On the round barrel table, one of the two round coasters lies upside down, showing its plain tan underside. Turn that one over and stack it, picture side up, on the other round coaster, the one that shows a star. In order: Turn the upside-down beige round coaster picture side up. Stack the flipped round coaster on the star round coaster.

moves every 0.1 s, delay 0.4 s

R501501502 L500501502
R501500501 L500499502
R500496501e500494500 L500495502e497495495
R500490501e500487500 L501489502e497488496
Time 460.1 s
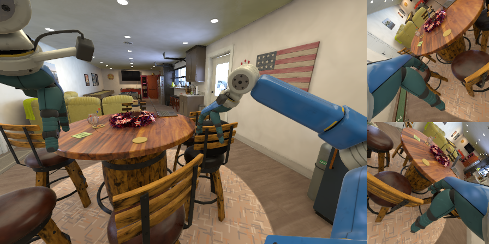C516 R524545370500600500445500583096t515488623i521606624m504606625e601536313 L437525315500600500555500417096t515512623i521394624m504394625e399503236 E466516

R501484502e500481499 L501483501e497482496
R501480502e499481502 L501479501e498479496
R501474501e497483506 L500474502e499477496
R500475501e497482506 L500475502e499477496
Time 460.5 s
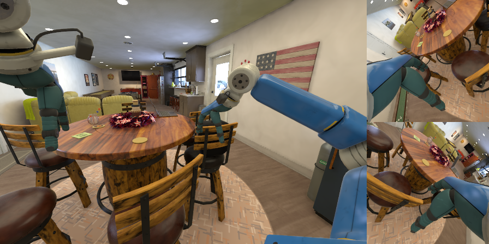C516 R524545369500600500445500583096t515488623i521606624m504606625e601536313 L437524315500600500555500417096t515512623i521394624m504394625e399504236 E466516

R500480502e499480502 L501479502e497479496
R501481502e500478500 L501480502e497479496
R501481502e500478499 L500480502e497479495
R501479502e499479501 L500479502e497479495
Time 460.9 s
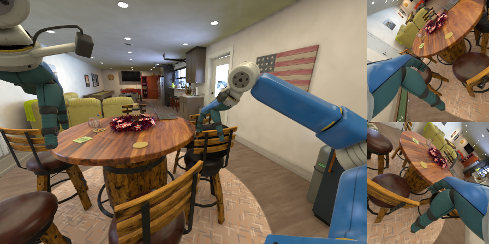C516 R524543370500600501445499583096t515488623i521606624m504606625e601538315 L437523315500600500556500417096t515512623i521394624m504394625e399504236 E466516

R501479501e499480501 L500479502e497479496
R501481502e500477499 L500480502e497479496
R500482502e500477499 L501480502e497479495
R500480501e500479500 L501480502e497479495
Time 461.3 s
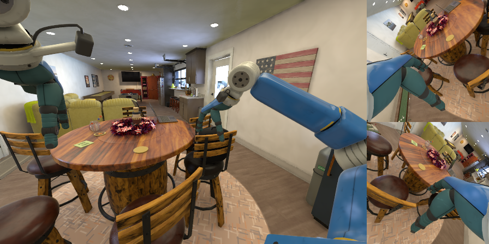C516 R524544370500600500445500583096t515488623i521606624m504606625e600538315 L437523315500600500555500417096t515512623i521394624m504394625e400504236 E466516

R501480501e500479500 L501479502e497479495
R501482502e500478500 L500480502e496480496
R501480502e499478501 L500479502e497479496
R500480502e500477500 L500480503e497479495
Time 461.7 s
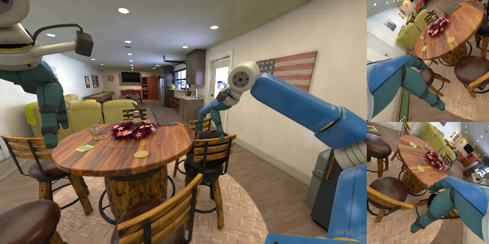C516 R524543370500600500445500583096t515488623i521606624m504606625e601538315 L437523315500600500555500417096t515512623i521394624m504394625e400504236 E466516

R501480502e500478500 L501480503e497479495
R501481502e500478499 L501481502e497479495
R501484502e502476496 L501483502e495481494
R501489502e503475493 L500488502e494484494
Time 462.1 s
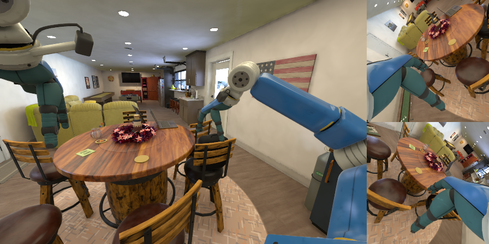C516 R524543370500600500445500583096t515488623i521606624m504606625e600538315 L437523315500600500555500417096t515512623i521394624m504394625e400504236 E466516

R500496502e502486495 L500495502e495491495
hold
hold
R501501502 L500500503
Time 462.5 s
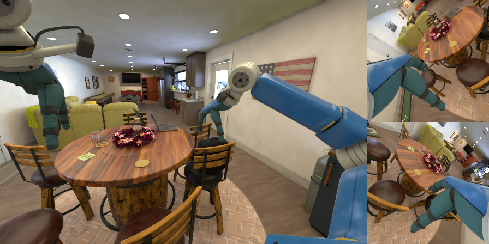C516 R524544370500600500445500584096t515488623i521606624m504606625e601538315 L437524315500600500555500417096t515512623i521394624m504394625e400504236 E466516

hold
hold
E512508
E539525
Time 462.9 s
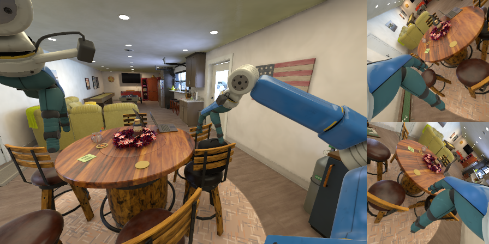C516 R524546370500600500445500583096t515488623i521606624m504606625e601536313 L437525315500600500555500417096t515512623i521394624m504394625e399503236 E466516

E573546
E600564
R501501502 E611571
E603565
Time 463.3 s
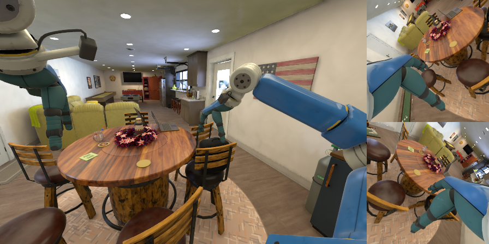C517 R527545369500600500447500585096t515488623i521606624m504606625e603535311 L439524316500600500553500415096t515512623i521394624m504394625e399503239 E468517

E576548
hold
hold
hold
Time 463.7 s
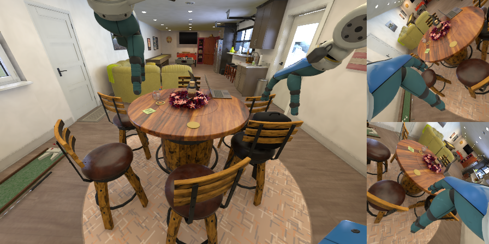C532 R582539348500600500485500599096t515488623i521606624m504606625e628529264 L480518334500600500515500401096t515512623i521394624m504394625e412497278 E491532

hold
hold
hold
hold
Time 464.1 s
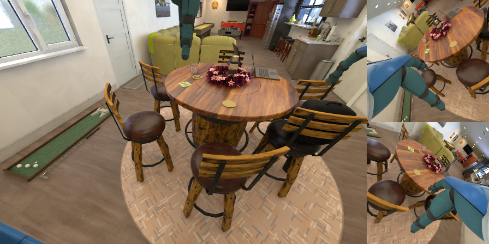C539 R604536330500600500505500600096t515488623i521606624m504606625e633526238 L502515337500600500495500400096t515512623i521394624m504394625e425494296 E503539

B501502500
B505507499
B510515498
B516523498
B521531498
B526538497
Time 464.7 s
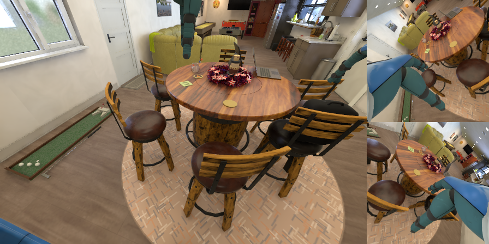C539 R604536329500600500506500600096t515488623i521606624m504606625e633526238 L502515337500600500495500400096t515512623i521394624m504394625e425494296 E503539

B529544496
B533548495
B536552495
B537554495
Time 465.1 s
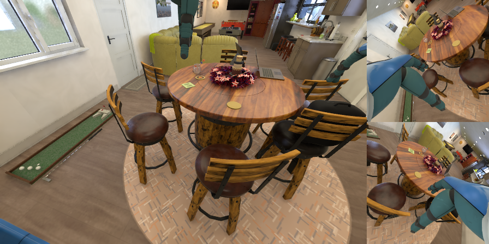C539 R603536329500600501506499600096t515488623i521606624m504606625e633527238 L501515337500600501495501400096t515512623i521394624m504394625e423494295 E503539

B539557495
B539557495
B539557495
B538556495
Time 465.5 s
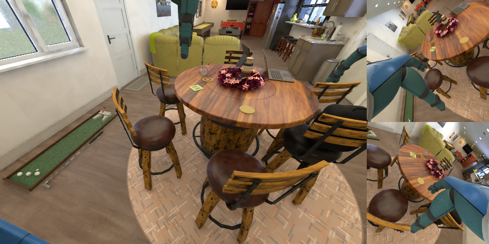C539 R603536329500600501505499600096t515488623i521606624m504606625e633527239 L501515337500600500495500400096t515512623i521394624m504394625e423494297 E503539

B536553495
B533547496
B529542496
B525537497
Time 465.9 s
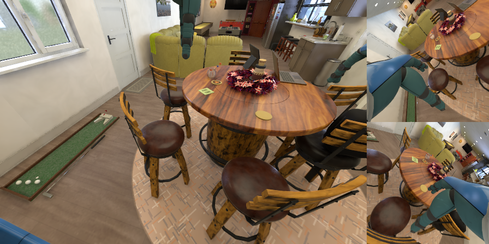C539 R604536329500600500506500600096t515488623i521606624m504606625e636526236 L502515337500600500495500400096t515512623i521394624m504394625e427494294 E503539

B521531497
B516523498
B510515499
B505507499
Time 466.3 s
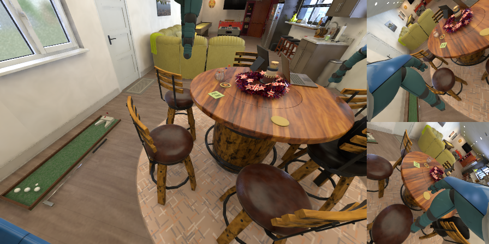C539 R605536329501600500506500600096t515488623i521606624m504606625e637526235 L503515337501600500495500400096t515512623i521394624m504394625e429494294 E503539

B506502498
B515501495
B528502491
B541503487
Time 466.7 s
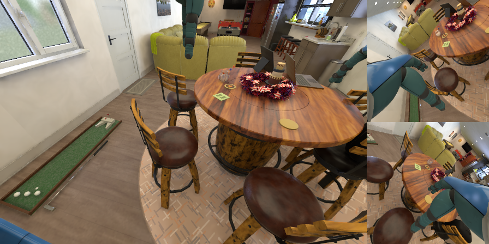C539 R605536329501600500506500600096t515488623i521606624m504606625e635525235 L503515337501600500495500400096t515512623i521394624m504394625e428494295 E503539

B551503484
B558503481
B563502478
B562502480
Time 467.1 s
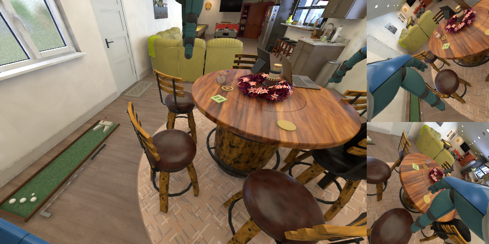C539 R605536330500600501506499600096t515488623i521606624m504606625e632526239 L503514337500600501495501400096t515512623i521394624m504394625e425494297 E503539

B559503481
B553503483
B543503486
B531502490
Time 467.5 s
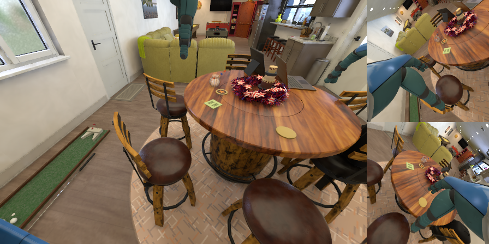C539 R603537331500600501505499600096t515488623i521606624m504606625e631529241 L500515339500600500495500400096t515512623i521394624m504394625e421495295 E503539

B517501495
hold
hold
hold
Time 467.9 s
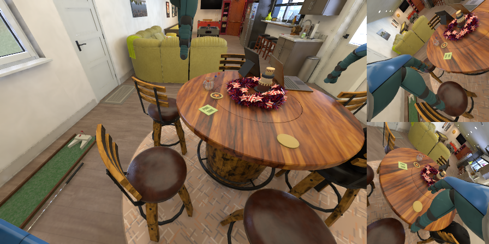C539 R603537330500600500505500600096t515488623i521606624m504606625e632529239 L501516339500600499495499400096t515512623i521394624m504394625e421495294 E503539

hold
R498501508
hold
hold
